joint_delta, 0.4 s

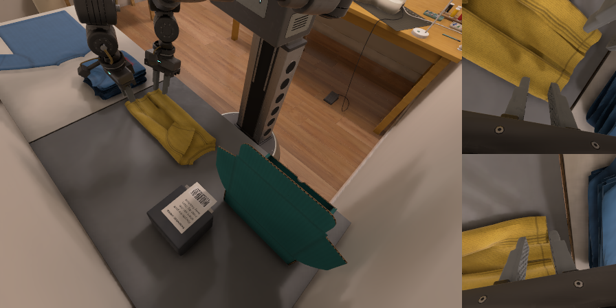R joints 93 3 -112 74 -72 13 -23, 551 -68 52, -8 -1 -100, 8 -100 0, 31. L joints 100 -17 -119 100 -67 -10 51, 443 -45 48, 29 6 -96, 41 -91 6, 27. Torso joints 699. Base. Camera 718 593 625, -43 -38 -82, -77 64 10

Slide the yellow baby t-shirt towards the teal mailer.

R498500499500501498500500 L486469506466490476354503 T502
